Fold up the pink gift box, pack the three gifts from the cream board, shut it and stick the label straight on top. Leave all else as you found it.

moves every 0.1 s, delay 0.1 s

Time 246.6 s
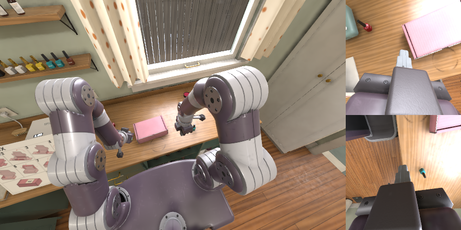C554 R515656332499600500462499592000e530542295 L432670339490580560596523485000e438554304

L489495504513506512500
L489496503513505513500
L489496504512505513500
L489495504511505513500
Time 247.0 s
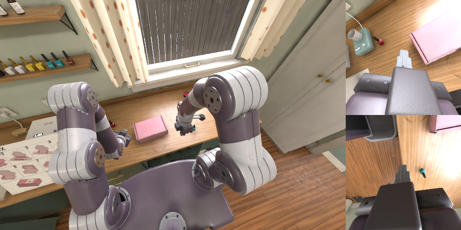C554 R515656332499600500462500592000e530542295 L427668341484564575588544482000e435563310

L490495503511504513500
L492493501510505511500
L494489500508507510500
L495485498506510510500
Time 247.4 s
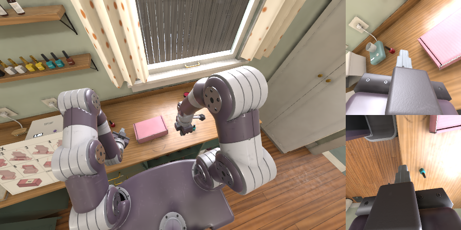C554 R515656332499600500462500592000e530542295 L423665342480548585577562483000e429572314

L495481496505512511500
L495479495505513512500
L496479495505514512500
L496479495505514511500
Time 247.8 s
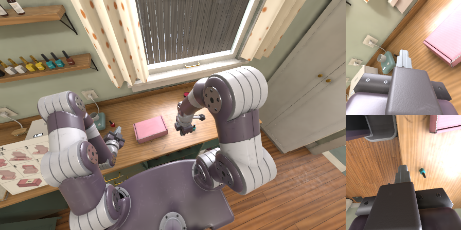C554 R515656332499600500462500592000e530542295 L421658341487538591562575477000e418570309

L496479495504514511500
L497479495504514512500
L497479495505514512500
L496479494505514512500
